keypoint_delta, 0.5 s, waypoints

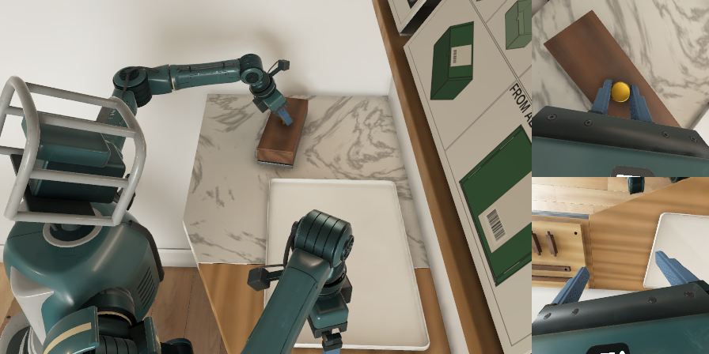R 75 739 501, 0 100 0, -27 0 96, 110. L 55 912 1330, 44 87 24, 47 0 -88, 29. Base. Camera 986, 0 65 76, 100 0 0

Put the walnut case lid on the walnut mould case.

R500500500 L500502501505499487493500510
